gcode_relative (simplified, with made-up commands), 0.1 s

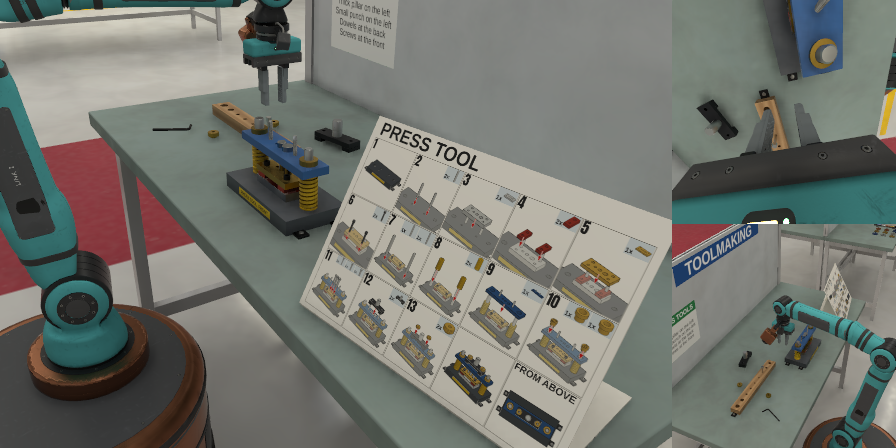R 422 -267 1032, -1 -1 -100, -92 40 0, 30. Base. Camera -567 -1053 1418, 74 47 -48, 54 -84 3

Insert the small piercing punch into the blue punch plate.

G91 G1 X17.8 Y17.2 Z-9.5
